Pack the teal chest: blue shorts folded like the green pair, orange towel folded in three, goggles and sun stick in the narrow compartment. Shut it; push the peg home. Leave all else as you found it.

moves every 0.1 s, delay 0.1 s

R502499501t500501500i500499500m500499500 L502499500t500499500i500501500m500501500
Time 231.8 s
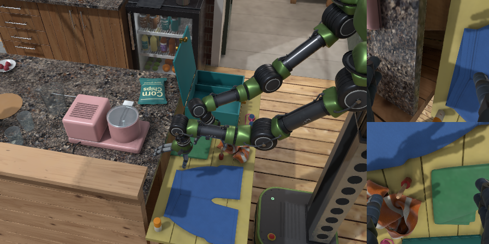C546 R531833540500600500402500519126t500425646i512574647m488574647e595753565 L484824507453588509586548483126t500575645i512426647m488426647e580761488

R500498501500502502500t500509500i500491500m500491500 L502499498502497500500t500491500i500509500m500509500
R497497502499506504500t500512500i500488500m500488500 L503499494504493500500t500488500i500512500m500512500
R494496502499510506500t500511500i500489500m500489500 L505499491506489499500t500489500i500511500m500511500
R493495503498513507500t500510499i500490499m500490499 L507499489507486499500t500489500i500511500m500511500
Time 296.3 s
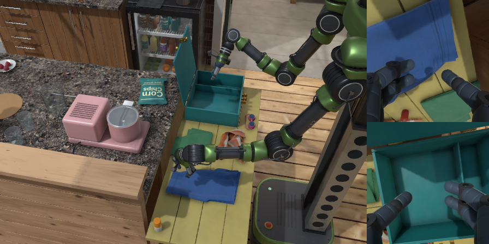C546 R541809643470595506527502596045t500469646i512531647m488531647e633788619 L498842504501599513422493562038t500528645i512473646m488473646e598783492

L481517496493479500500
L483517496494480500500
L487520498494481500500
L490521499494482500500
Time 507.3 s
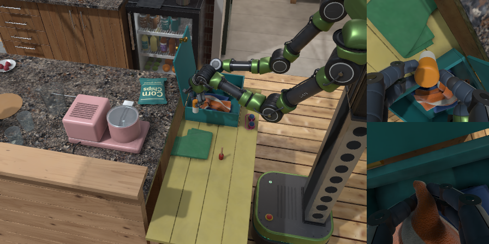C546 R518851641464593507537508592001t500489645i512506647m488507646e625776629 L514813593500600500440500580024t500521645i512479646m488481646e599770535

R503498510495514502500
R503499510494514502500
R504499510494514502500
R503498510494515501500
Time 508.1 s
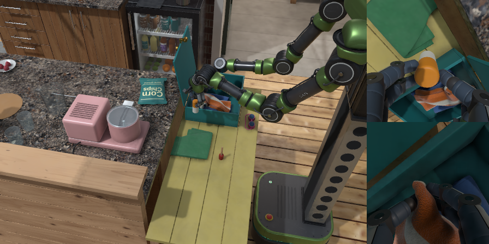C546 R520851648464593507566520573000t500489645i512506646m488507646e630778629 L514813593500600500440500580024t500521645i512479646m488481646e599770535

R504501510495513502500
R504502509495512501500
R504502508496511501500
R503502507496510501500
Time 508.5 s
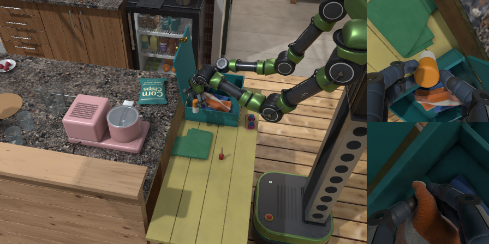C546 R520851652463593507576525560000t500489645i512506646m488507646e632779629 L514813593500600500440500580024t500521645i512479646m488481646e599770535

R503501504497507501500
hold
R501499500
R501499500500501500500
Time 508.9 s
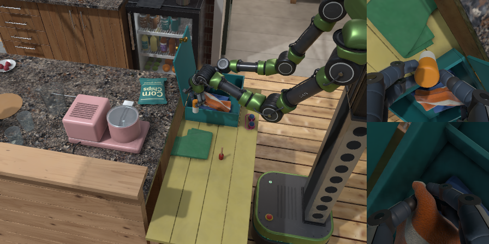C546 R521852654463593507580528552000t500489645i512505646m488507646e633779629 L514813593500600500440500580024t500521645i512479646m488481646e599770535

hold
R501499499
hold
Ri500479489m500478489
Rt500516491i500489494m500488494
Rt500495499i500510499m500509499
Rt500479501i500525500m500522500
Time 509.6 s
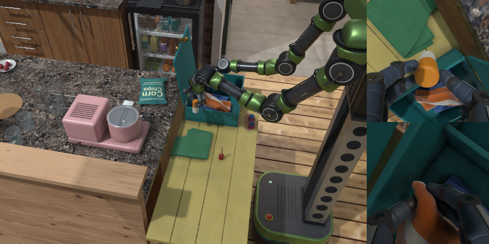C546 R521852654464593507581528552000t500489645i512506646m488508647e633779629 L514813593500600500440500580024t500521645i512479646m488481646e599770535

Rt500476501i500525500m500525500
Rt500478501i500521500m500522500
Rt500492500i500509500m500510500
Rt500499500m500502500
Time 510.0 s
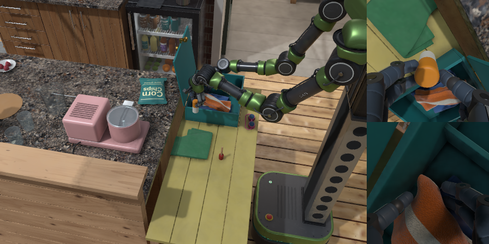C546 R521852654463593507581528552045t500468645i512530646m488530646e633779629 L514813593500600500440500580024t500521645i512479646m488481646e599770535

hold
Ri500499500
Rt500501500
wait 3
R501491499501498500500
R502483499502496501500
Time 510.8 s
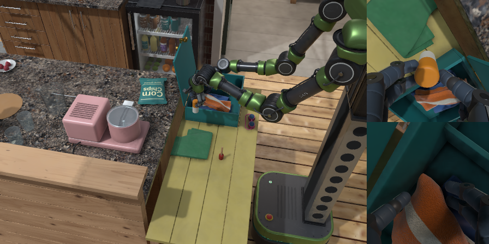C546 R521852654463593507581528552048t500467645i512532646m488532646e633779629 L514813593500600500440500580024t500521645i512479646m488481646e599770535

R503477498503494502500
R504475498504493502500
R505476496504492502500
R505477496505491502500
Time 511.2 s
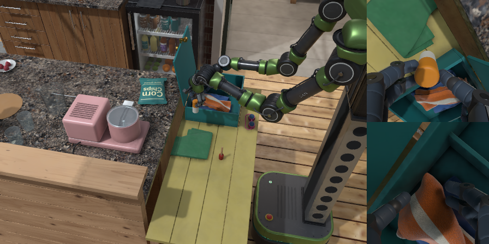C546 R522846653462592508577528557048t500467645i512532646m488532646e636780628 L514813593500600500440500580024t500521645i512479646m488481646e599770535

R506478493506487502500
R507479490508484501500
R507481487509482501500
R507482485510482502500
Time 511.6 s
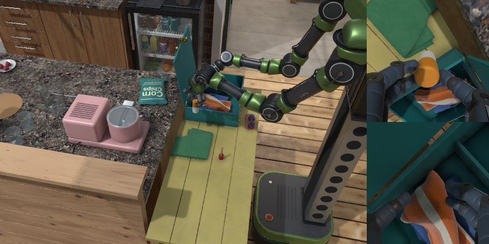C546 R524838651458591508568525569048t500467645i512532646m488532646e639781627 L514813593500600500440500580024t500521645i512479646m488481646e599770535

R507486484509482502500 Li500509498m500508497
R507489483509482502500
R506491483509482501500
R505493483509483500500
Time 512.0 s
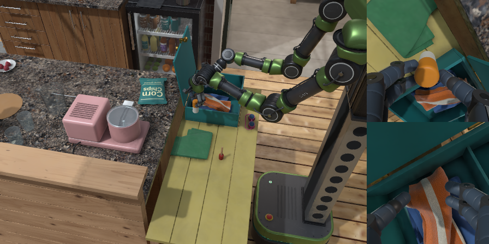C546 R526833646454589509550517585048t500467645i512532646m488532646e641782626 L514813593500600500440500580024t500521645i512479647m488481646e599770535

R505495484509484500500
R504496485509485500500
R504497485508486500500
R504497486507487500500
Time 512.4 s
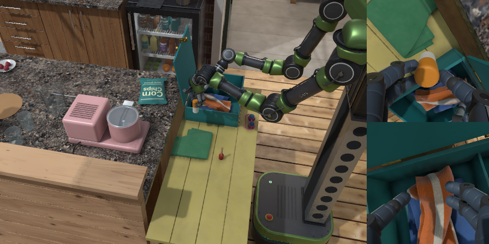C546 R527831641452587510532507594048t500467645i512532646m488532646e642782625 L514813593500600500440500580024t500521645i512479647m488481646e599770535

R503498490505491500500
hold
hold
hold
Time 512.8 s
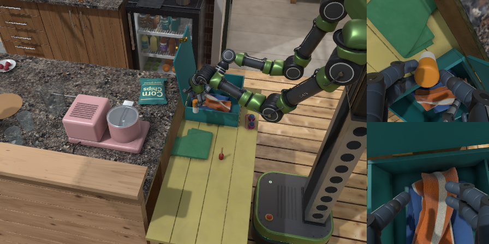C546 R528831637451586510521501598048t500467645i512532646m488532646e642782624 L514813593500600500440500580024t500521645i512479647m488481646e599770535

R507501501499501496500t500496500i500504500m500504500
R513502502497503493500t500494500i500506500m500506500
R518503503496504490500
R519505503496504488500
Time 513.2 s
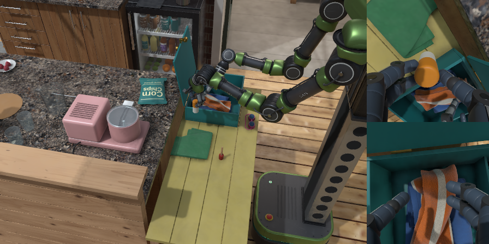C546 R529831638454588509522501598054t500464645i512535646m488535646e642782624 L514813593500600500440500580024t500521645i512479647m488481646e599770535

R519508503496505487500
R518510503496505487500
R517512502496505486500
R515513501495505486500
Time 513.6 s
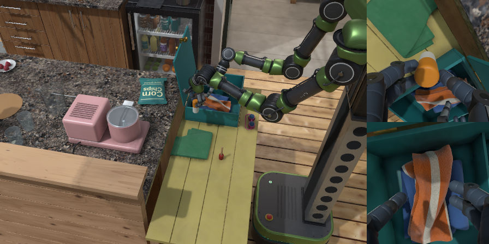C546 R536834639468594507527502596060t500461645i512538646m488538646e641782625 L514813593500600500440500580024t500521645i512479647m488481646e599770535

R512515500495505486500
R510517499496505487500
R508519499497504488500
R506521499498503490500
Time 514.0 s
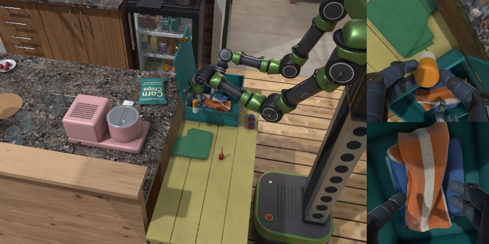C546 R541840639484599503533502594060t500461645i512538646m488538646e638781626 L514813593500600500440500580024t500521645i512479647m488481646e599770535

R505522499
R503521499
R502520499
R502517499500500500500
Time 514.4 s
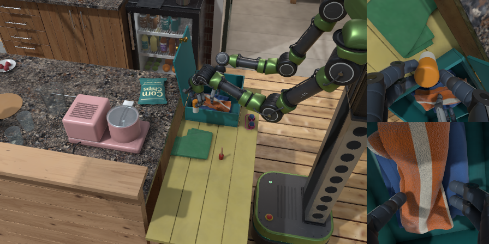C546 R543848639493600501536501593060t500461645i512538646m488538646e634780627 L514813593500600500440500580024t500521645i512479647m488481646e599770535

R501511499
R501505499
hold
hold
